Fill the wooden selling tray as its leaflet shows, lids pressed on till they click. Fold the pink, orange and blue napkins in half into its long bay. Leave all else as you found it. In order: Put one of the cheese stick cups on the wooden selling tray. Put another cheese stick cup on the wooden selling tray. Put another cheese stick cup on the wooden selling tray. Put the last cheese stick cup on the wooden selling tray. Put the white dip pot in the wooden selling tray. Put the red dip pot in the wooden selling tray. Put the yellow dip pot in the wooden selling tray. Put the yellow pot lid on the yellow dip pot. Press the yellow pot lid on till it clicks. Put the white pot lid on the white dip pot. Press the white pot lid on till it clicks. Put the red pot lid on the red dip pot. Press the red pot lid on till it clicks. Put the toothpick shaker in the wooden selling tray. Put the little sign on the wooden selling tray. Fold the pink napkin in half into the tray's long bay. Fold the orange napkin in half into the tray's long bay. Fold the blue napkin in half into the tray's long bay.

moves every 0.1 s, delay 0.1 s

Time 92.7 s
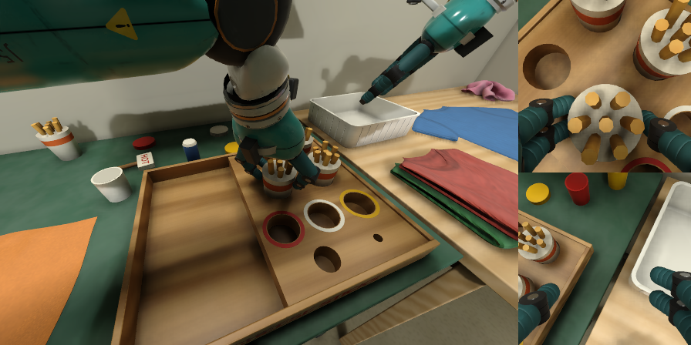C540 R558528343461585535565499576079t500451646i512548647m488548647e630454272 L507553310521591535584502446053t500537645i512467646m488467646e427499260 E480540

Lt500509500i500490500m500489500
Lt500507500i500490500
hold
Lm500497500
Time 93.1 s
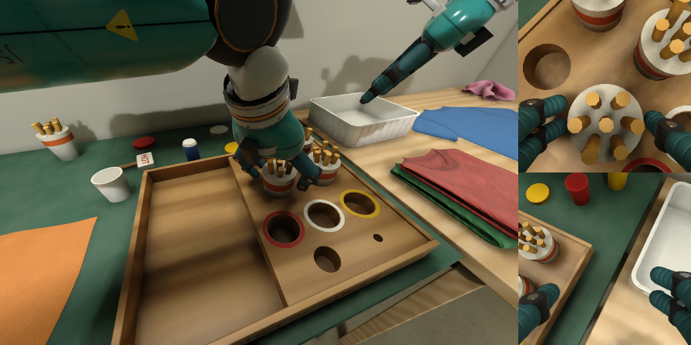C540 R558528343461585535565499576079t500451646i512548647m488548647e630454272 L507553310521591535584502446069t500544645i512458646m488458647e427499260 E480540

hold
hold
L500495498t500501500m500499500
L500488496t500502500i500498500m500498500
L497478493
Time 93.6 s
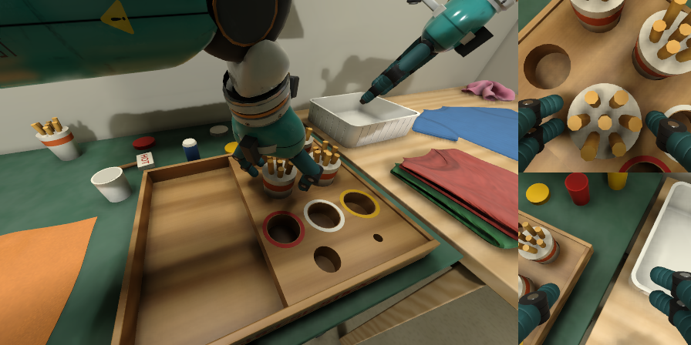C540 R558528343461585535565499576079t500451646i512548647m488548647e630454272 L507551309521591535584502446072t500545645i512456646m488456647e427499260 E480540

L492471490t500503500i500497500m500497500e490490501
L483469489
L473472490t500503500i500497500m500497500
L464478491
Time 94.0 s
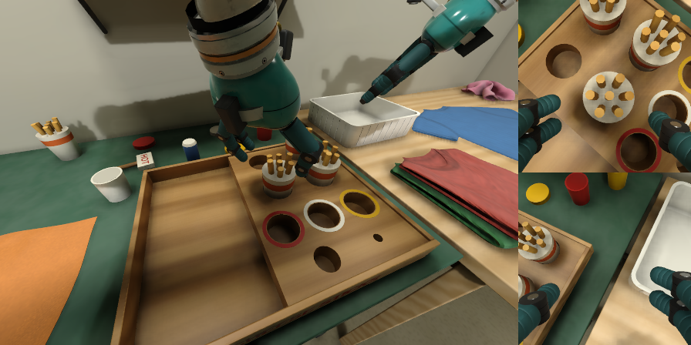C540 R558528343461585535565499576079t500451646i512548647m488548647e630454272 L500538305521591536584502447078t500548645i512453646m488453647e418493259 E480540

L458486491500499500500m500498500
L456493492500496500500
L456497495500493500500t500501500i500499500
L456499497501492500500m500499500
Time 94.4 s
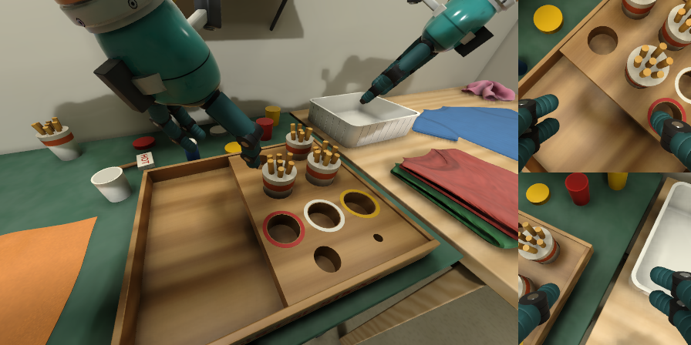C540 R558528343461585535565499576079t500451646i512548647m488548647e630454272 L482534301519591537587502451081t500550645i512452646m488452647e403490251 E480540

L454500499501492499500t500501500i500498500
L452499501501493499500t500501500m500499500
L451499502501493500500t500501500m500498500
L451499504501492500500t500501500
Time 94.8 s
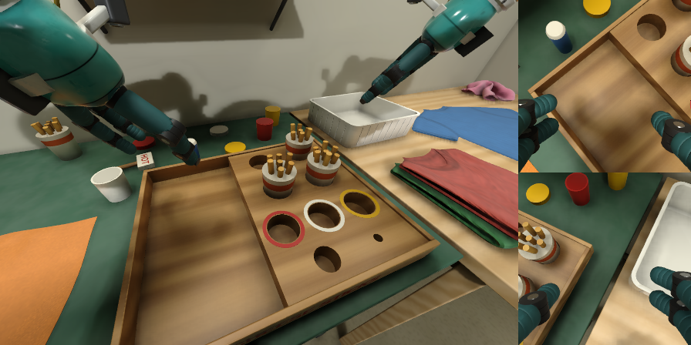C540 R558528343461585535565499576079t500451646i512548647m488548647e630454272 L461533302515590541592502461083t500550645i512450646m488451647e389488238 E480540

L452500505501492500500t500501500i500499500
L451500507502492500500
L451500509502493500500
L452500511501493499500
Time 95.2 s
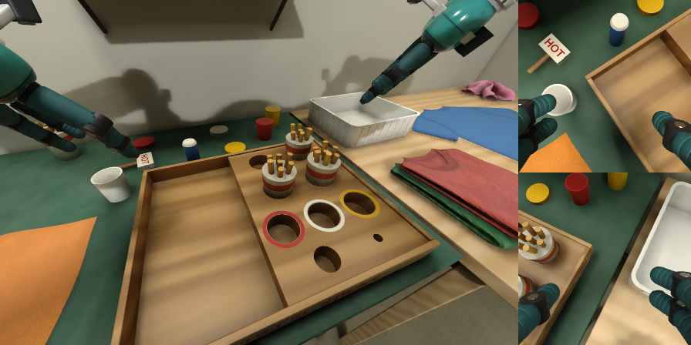C540 R558528343461585535565499576079t500451646i512548647m488548647e630454272 L439533305511589544596502472084t500551645i512450646m488450647e381485227 E480540

L453500512501492499500t500501500i500499500
L455499513502492500500
L456500514502492500500
L459500515501492500500
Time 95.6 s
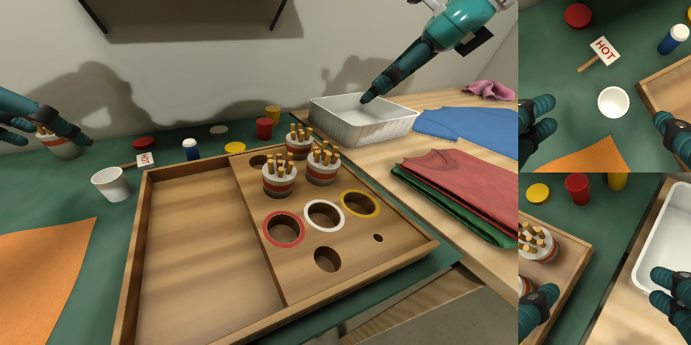C540 R558528343461585535565499576079t500451646i512548647m488548647e630454272 L422533309507588547598502482085t500552645i512449646m488450647e377483221 E480540

L460500516501493500500
L463501519501494500500
L464503521501494500500
L465505525501494500500
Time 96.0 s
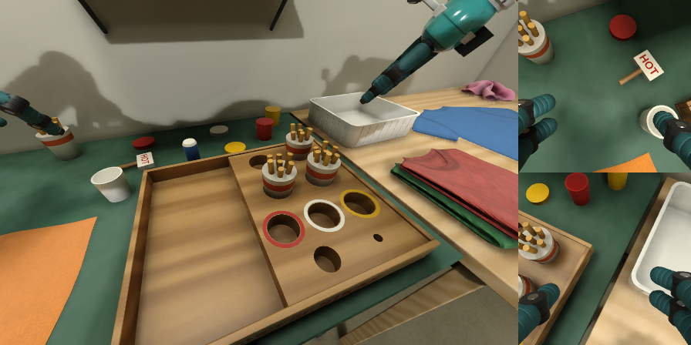C540 R558528343461585535565499576079t500451646i512548647m488548647e630454272 L403534318502588548600502493085t500552645i512449646m488450647e377482220 E480540

L464507527501494500500
L465509530501494500500
L466509531501494501500
L470509530501494501500
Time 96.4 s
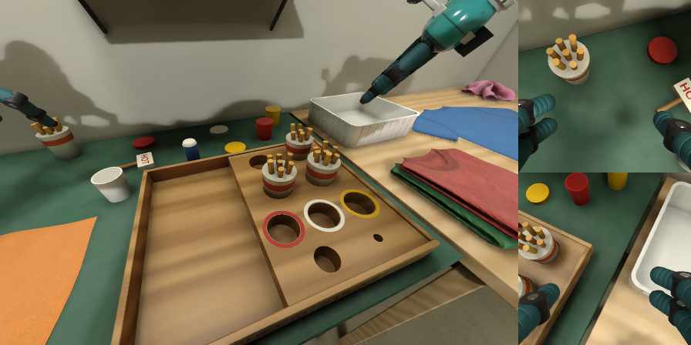C540 R558528343461585535565499576079t500451646i512548647m488548647e630454272 L387538331498587549600501502085t500552645i512449646m488450647e381484228 E480540

L475508526501495501500
L483507519
L490504512500498501500
L495502505
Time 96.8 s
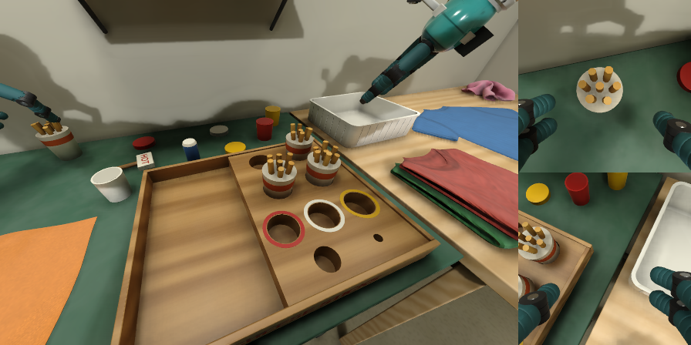C540 R558528343461585535565499576079t500451646i512548647m488548647e630454272 L379541339495587549600502507085t500552645i512449646m488450647e387485237 E480540

hold
L499500500501500500500
hold
hold
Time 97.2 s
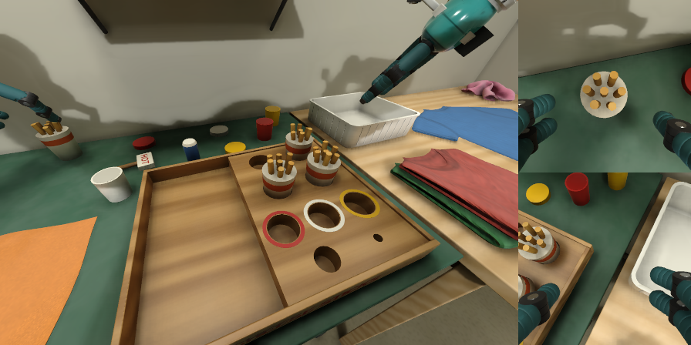C540 R558528343461585535565499576079t500451646i512548647m488548647e630454272 L379541340495587549600502507085t500552645i512449646m488450647e387485237 E480540

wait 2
L500502501
L500506503t500499500i500501500m500501500
L500511506
L499515509
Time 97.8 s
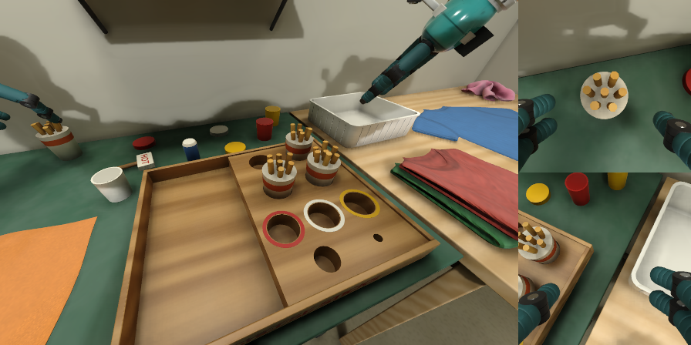C540 R558528343461585535565499576079t500451646i512548647m488548647e630454272 L379542340495587549600502507085t500552645i512449646m488450647e388486237 E480540

L499517510t500495500i500503500m500503500
L499518509t500498500i500502500m500502500
L499517509t500497500i500503500m500503500
L499516509t500502500i500501500m500501500
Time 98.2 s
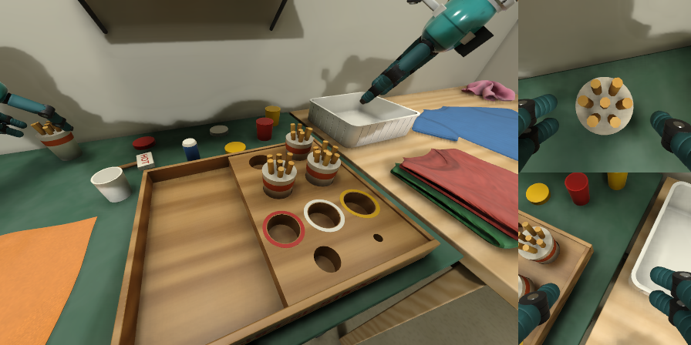C540 R558528343461585535565499576079t500451646i512548647m488548647e630454272 L378549344495587549600502507080t500549645i512451646m488452647e393488242 E480540

L500512507t500501500m500499500
L500508504m500499500
hold
L500501501
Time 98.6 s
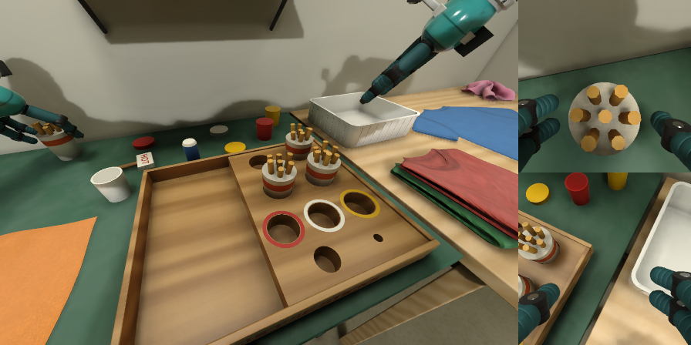C540 R558528343461585535565499576079t500451646i512548647m488548647e630454272 L378554347495587549600502507081t500550646i512452646m488452647e398490247 E480540

hold
hold
Lt500496500i500505500m500504500
Lt500495500m500505500
Lt500495500i500505500m500505500
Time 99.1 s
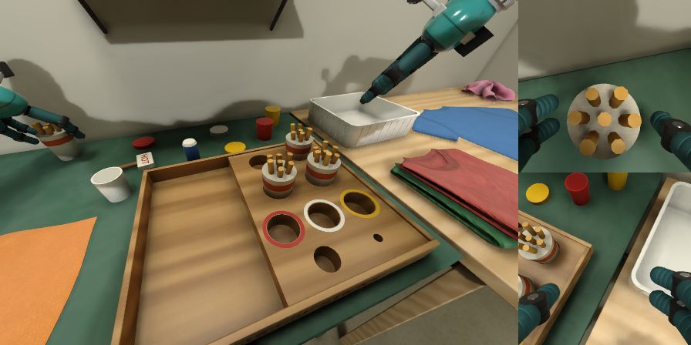C540 R558528343461585535565499576079t500451646i512548647m488548647e630454272 L378555347495587549600502507080t500549645i512453646m488452647e398490247 E480540

Li500505500m500505500
Lt500498500i500505500m500505500
Lt500498500i500505500m500505500
Lt500495500i500505500m500505500
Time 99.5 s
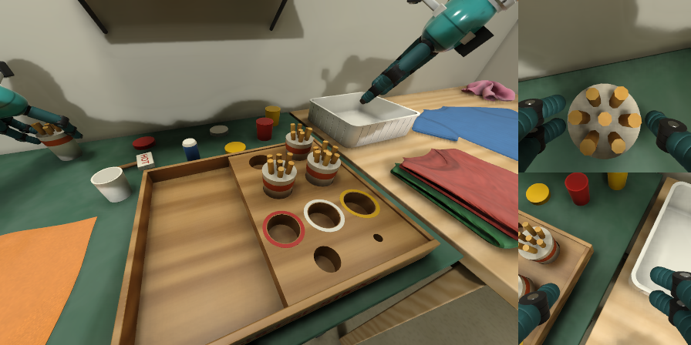C540 R558528343461585535565499576079t500451646i512548647m488548647e630454272 L378554347495587549600502507069t500545645i512459646m488458647e398490247 E480540

Li500505500m500505500
Lt500495500i500505500m500505500
Lt500495500i500505500m500505500
Lt500495500i500505500m500505500
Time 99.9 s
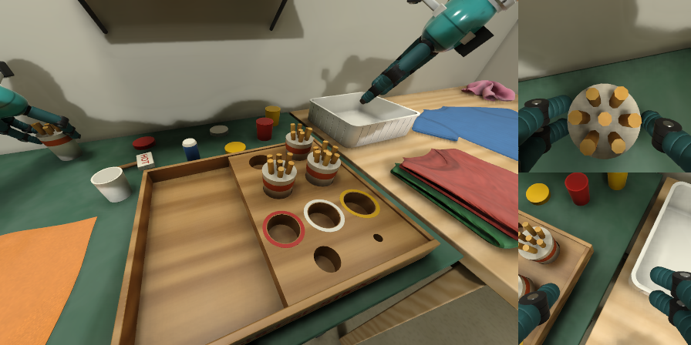C540 R558528343461585535565499576079t500451646i512548647m488548647e630454272 L378555347495587549600502507057t500539645i512465646m488465647e398490247 E480540

Lt500495500i500505500m500505500
Lt500495500i500505500m500505500
Lt500499500i500501500m500501500
Lt500496499i500502499m500502499
Lt500493499i500505499m500505499
hold
Lt500493499i500506499
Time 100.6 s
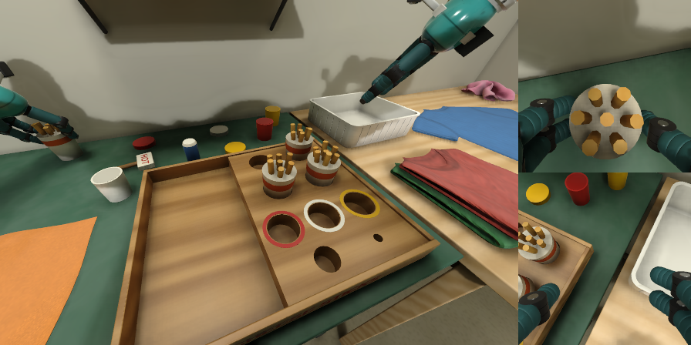C540 R558528343461585535565499576079t500451646i512548647m488548647e630454272 L378555347495587549600502507049t500535646i512469646m488469646e398490247 E480540

Lm500506499
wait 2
L500495499
L501490497
L503483494
L508480491
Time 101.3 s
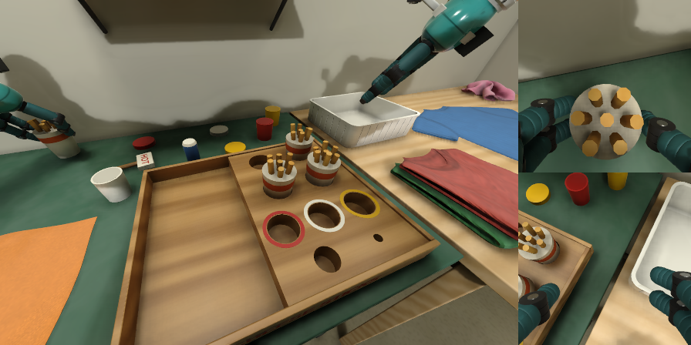C540 R558528343461585535565499576079t500451646i512548647m488548647e630454272 L378552346495587549600502507049t500535646i512469646m488469646e397489246 E480540

L514479483
L520482475
L526486470
L530488470
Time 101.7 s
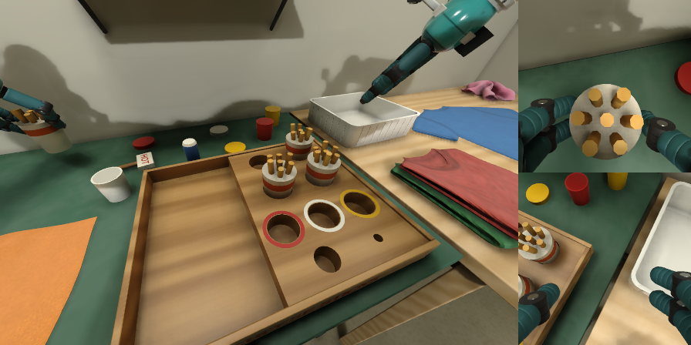C540 R558528343461585535565499576079t500451646i512548647m488548647e630454272 L387542336494587550600503507049t500535646i512469646m488469646e385486233 E480540

L531490472499502500500e487500479
L531492476499503500500e491501484
L534493479500504499500
L536493481500504499500
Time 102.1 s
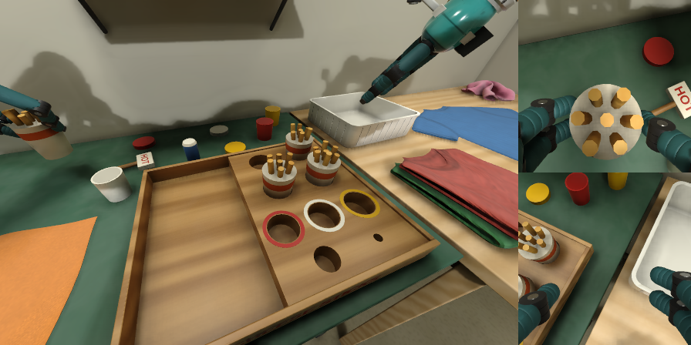C540 R558528343461585535565499576079t500451646i512548647m488548647e630454272 L401539325496587550600502504049t500535646i512469646m488469646e380486226 E480540

L538494484500505500500
L539496486499505500500
L540496488500505499500
L540497490500505499500
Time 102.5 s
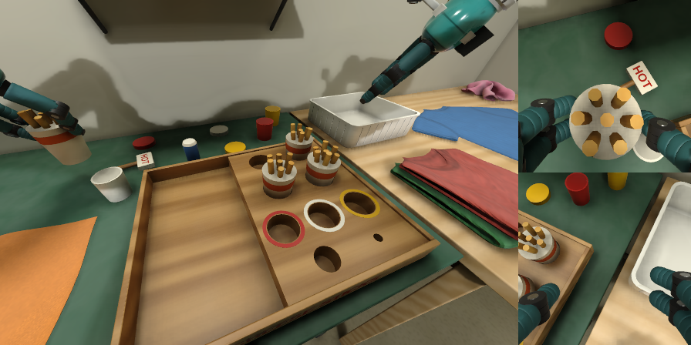C540 R558527343461585535565499576079t500451646i512548647m488548647e630454272 L417536319500587550600502497049t500535646i512469646m488469646e380486226 E480540

L539499493500504500500
L539499496499503500500
L540500498
L540500499500501500500
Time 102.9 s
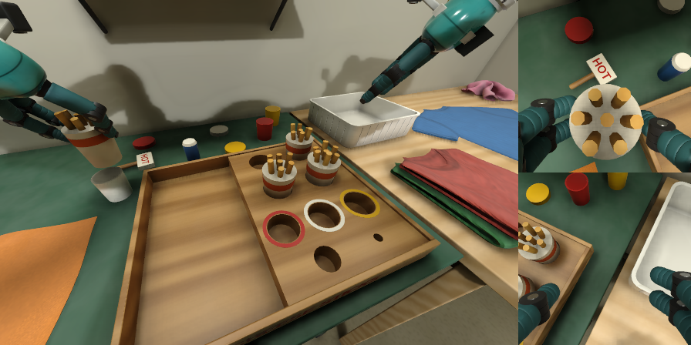C540 R558527343461585535565499576079t500451646i512548647m488548647e630454272 L435536317502587550600502493049t500535646i512469646m488469646e385488232 E480540

L540501501500501500500
L541501502
L541502503500501500500
L541501505500502500500
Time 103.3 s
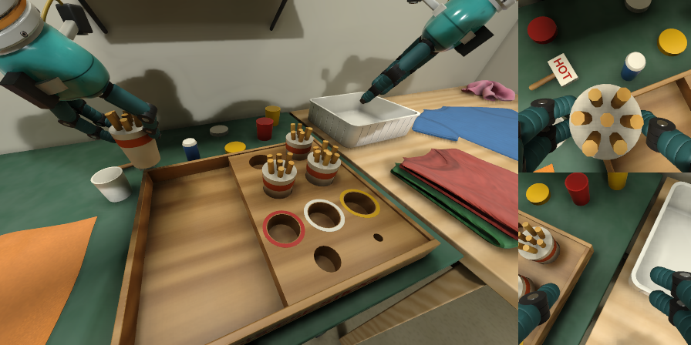C540 R558527343461585535565499576079t500451646i512548647m488548647e630454272 L450536317503587550600502492049t500535646i512469646m488469646e391491239 E480540

L540501506
L540502507
L540502509
L540502510
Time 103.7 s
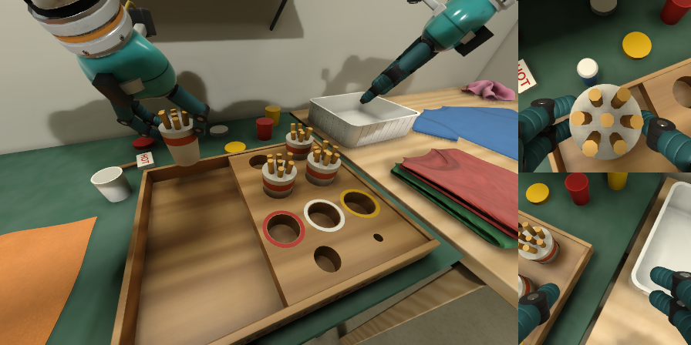C540 R558527343461585535565499576079t500451646i512548647m488548647e630454272 L468537320503587550600502490049t500535646i512469646m488469646e402493249 E480540

L539503510
L539504511501501500500
L539505511
L538506511
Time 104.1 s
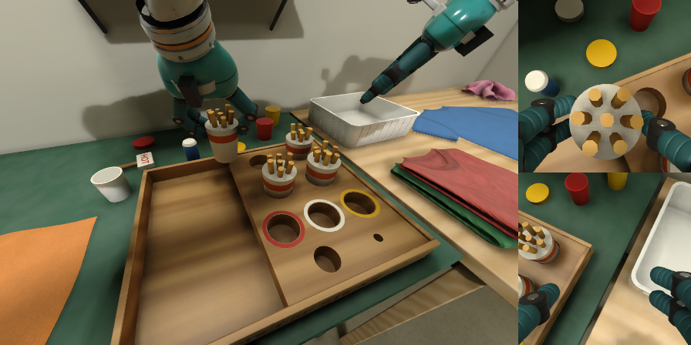C540 R558527343461585535565499576079t500451646i512548647m488548647e630454272 L485538325504586550599502490049t500535646i512469646m488469646e417494258 E480540

L533509509
L527510507
L518508505
L510506502e512506501
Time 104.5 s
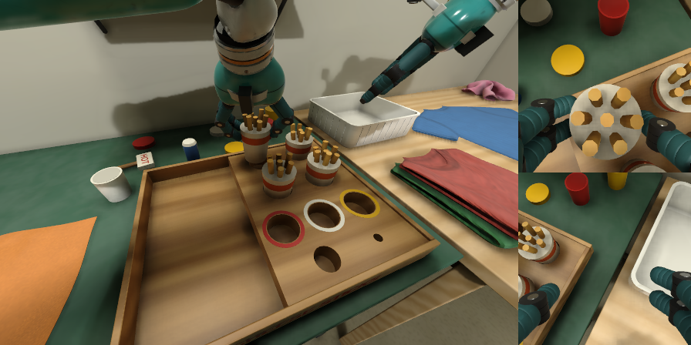C540 R558527343461585535565499576079t500451646i512548647m488548647e630454272 L498542329504586550599502489049t500535646i512469646m488469646e430495263 E480540

L504503501
hold
L500500500
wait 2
L500502500
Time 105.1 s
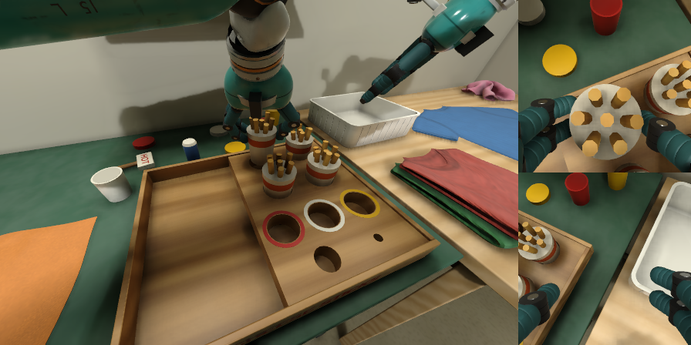C540 R558527343461585535565499576079t500451646i512548647m488548647e630454272 L500543329504586550599502489049t500535646i512469646m488469646e433496263 E480540

L500504500
L500507500
L500509500
L500511500
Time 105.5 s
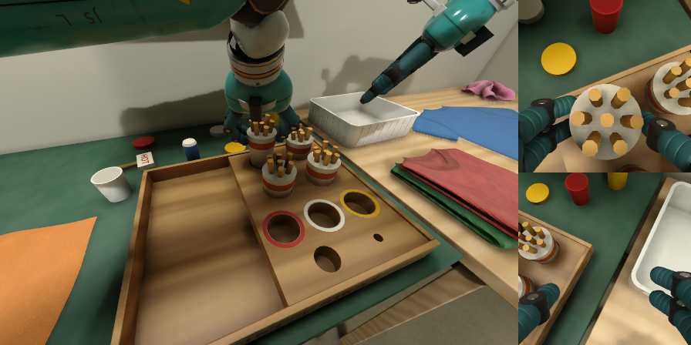C540 R558527343461585535565499576079t500451646i512548647m488548647e630454272 L500546329504586550599502489049t500535646i512469646m488469646e433497263 E480540

L500512500
L500512500
L500511500
L500508500
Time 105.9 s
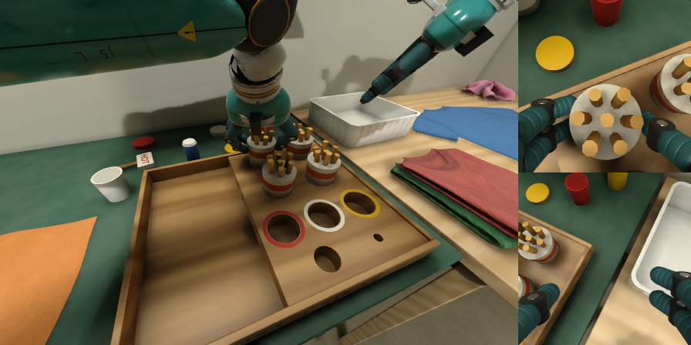C540 R558527343461585535565499576079t500451646i512548647m488548647e630454272 L500551329504586550599502489049t500535646i512469646m488469646e434500262 E480540

L500505500
hold
hold
Lt500495499i500504499m500504499
Lt500498500i500501500m500501500
